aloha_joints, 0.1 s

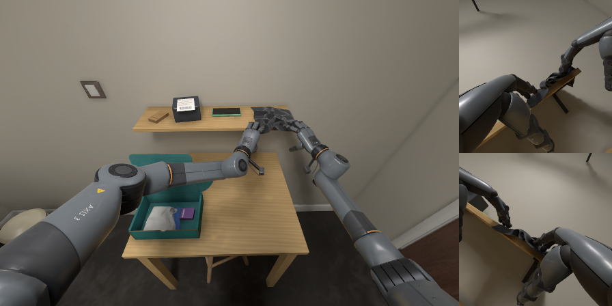R joints 22 32 -13 67 -33 21 67, 746 -267 1070, 75 34 -56, 51 24 83, 93, tips 16 -8 123, 29 102 125, 6 101 124, -17 101 121. L joints 70 21 -95 57 -48 -42 142, 741 -122 1069, 76 -33 -56, -52 23 -83, 94, tips 17 9 123, 29 -101 125, 6 -102 125, -18 -102 121. Torso joints 769. Base. Head 0 42. Camera 133 0 1531, 74 0 -67, 0 -100 0
[1.220, 0.360, -1.651, 0.988, -0.842, -0.734, 2.478, 0.98, 0.017, 0.009, 0.123, 0.029, -0.101, 0.125, 0.006, -0.102, 0.125, -0.018, -0.102, 0.121, 0.383, 0.550, -0.229, 1.165, -0.570, 0.372, 1.170, 0.97, 0.016, -0.008, 0.123, 0.029, 0.102, 0.125, 0.006, 0.101, 0.124, -0.017, 0.101, 0.121, 0.769, 0.000, 0.000, 0.000, 0.000, 0.734]

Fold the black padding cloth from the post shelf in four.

[1.238, 0.351, -1.633, 0.973, -0.802, -0.707, 2.439, 0.89, 0.017, 0.004, 0.124, 0.029, -0.097, 0.125, 0.006, -0.097, 0.125, -0.018, -0.098, 0.121, 0.418, 0.570, -0.249, 1.153, -0.567, 0.359, 1.199, 0.90, 0.016, -0.004, 0.124, 0.029, 0.099, 0.126, 0.006, 0.100, 0.125, -0.016, 0.095, 0.121, 0.769, 0.000, 0.000, 0.000, -0.002, 0.733]
